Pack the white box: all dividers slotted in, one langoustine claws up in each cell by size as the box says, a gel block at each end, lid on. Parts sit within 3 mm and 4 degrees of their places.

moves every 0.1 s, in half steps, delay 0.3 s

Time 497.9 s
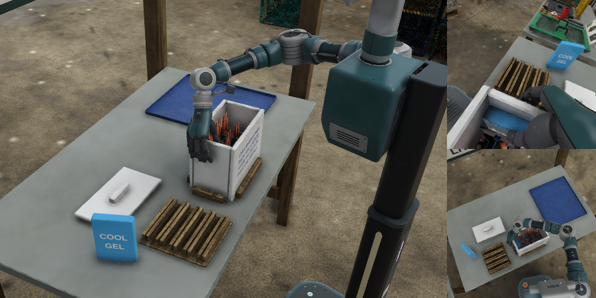C535 R504721564537593504458520411049t520528627i528591624m504592625r482580622l470599605e568655616

R509500491500502496500t509523493l502499500
Rl502500500
Rl502499501
Rt510523492
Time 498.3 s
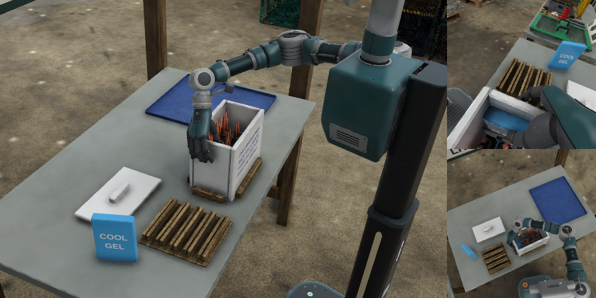C535 R505721563539592503459520411049t521528626i528591624m504592625r482580622l470599605e567655616

R504500493503502499500r502485498l504498501
R500500496l505499500
R497500496503502502500l506501499e493494496
R495502497e494496494
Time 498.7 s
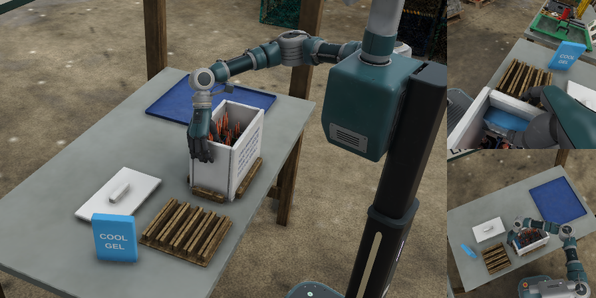C535 R505721563539592503459520411049t521528626i528591624m504592625r482580622l470598606e567655616

R495504497503504502500t508523492e495494497
R495504497r500486498l502501499e497502496
R497504498t507524492l500501500e499504497
Re499504497
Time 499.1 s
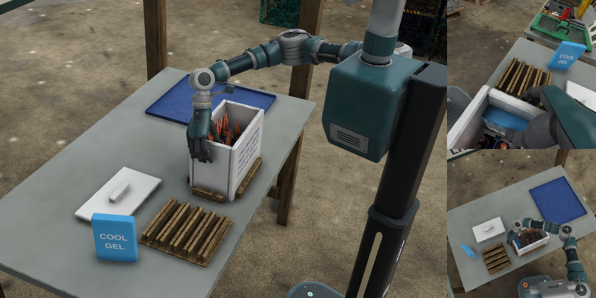C535 R504722564537593504459520411049t525528626i528591624m504592625r484580622l473598605e567654615

hold
R497502496503504499500l501500500
Rl502498501
R497502498502504501500l503497501
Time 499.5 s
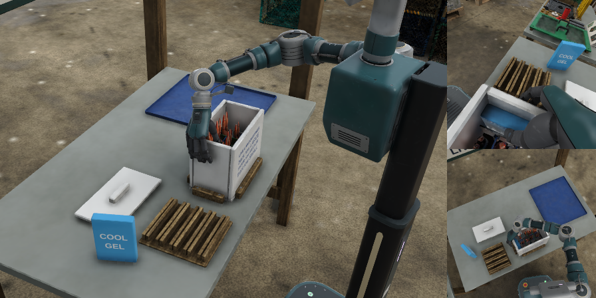C535 R504722564537593504459520411049t527528626i528591624m504592625r484580622l471599605e567655615

R492504498503502502500t504524493l503498501
R488506500506502506500
R486506501506502506500t502524493
R487504502504502505500t499525493l501502499
Rt495525493
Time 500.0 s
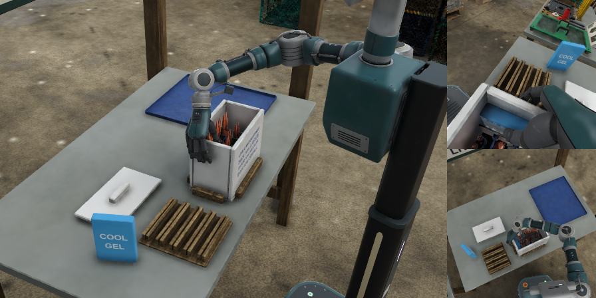C535 R503723564536593505460520410049t529527626i528591624m504592625r484579622l471597606e566655615

Rt493525493r501487498
Rt492524493r501486498
Rt492525493
hold
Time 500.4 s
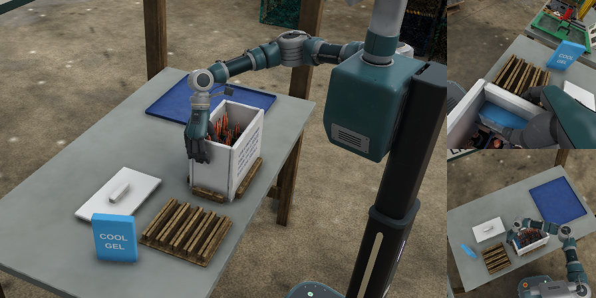C535 R502723565533594507461521410049t529528626i528591624m504592625r484579622l471597606e566655614

R492500498503502504500t494524493
R492498498503500504500
R491498500503498504500t496524493
R490498497503496504500
Rt497524493
Rt498524493l501502499
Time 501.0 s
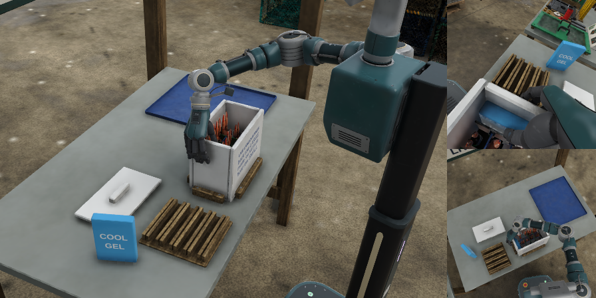C535 R502723565532594508462520410048t526528626i528591624m504592625r484579622l471597606e566655614

Rr501488498
Rt498523493
hold
Rt513486497r497507500
Rt514484496r497515500
Rt513484496
R501498498t496494499i498500500r501512499
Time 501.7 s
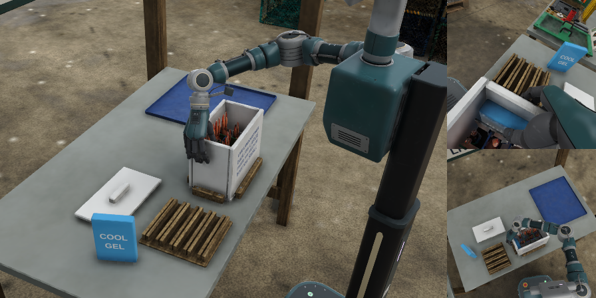C535 R501723565531595509464521409049t528528626i528591624m504592625r484578622l471598606e565655614

Rt487506502i496500501r503503499
Rt487510502r503499500
Ri497499500r502497500
Rt496505500i498499500r502498500
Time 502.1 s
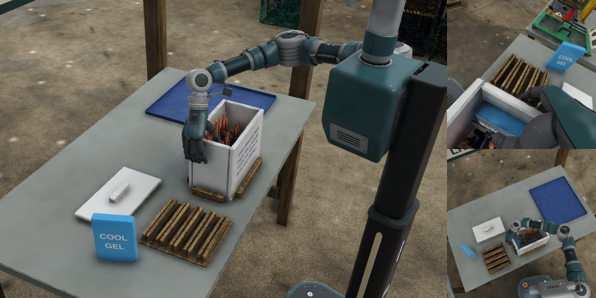C535 R500723565530595509463521409064t537513623i527591624m504592625r483594622l471599605e565655614

Rt498503500i498500500
Rr501500500
Rt499502500
Rt499504500
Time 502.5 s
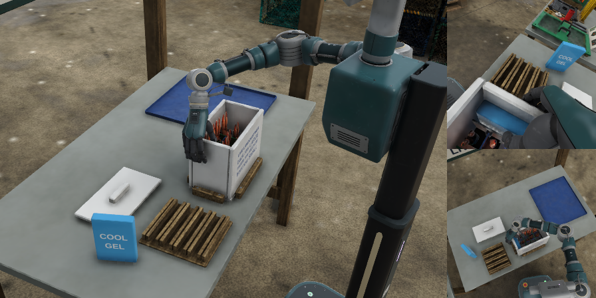C535 R500723565530595509463521409053t526523625i522591625m504592625r487591622l472599605e565655614

Rt498506499
R502498497t499507499
R502488497t501506499
R500474496t504505499
R500452496t506504499e497470505
R500432496t506503499
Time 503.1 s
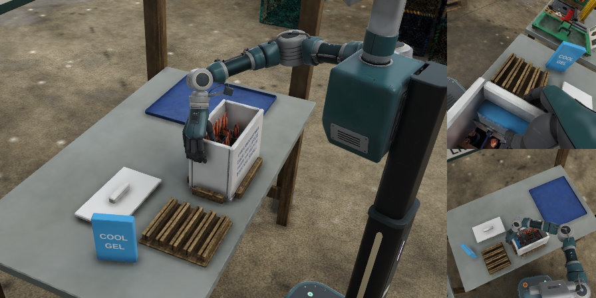C535 R500722565530595509463521409050t525526624i522591625m504592625r487591622l472599605e566654614

R500420500494502503500t497502500
R502420501487502507500t492502500
R503438502484502507500
R503458502485502506500t495501500
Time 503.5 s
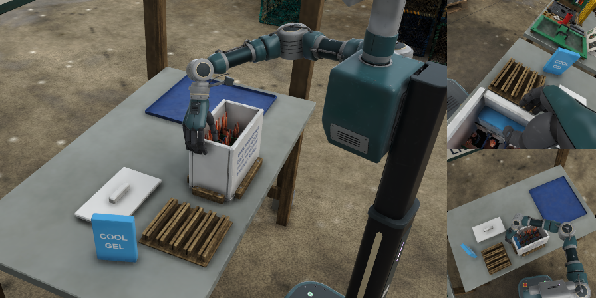C535 R500710565529595508462519409047t530530624i522591625m504592625r487591622l472599605e566648617

R503480499491502504500
Ri499500500
hold
hold
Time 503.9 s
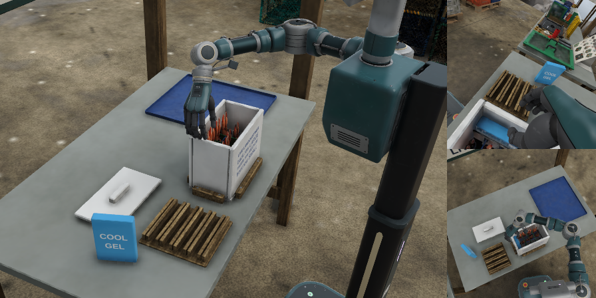C535 R500701565525597498460509409045t521531624i522591625m504592625r487591622l472599605e570647620

hold
hold
R499502497
hold
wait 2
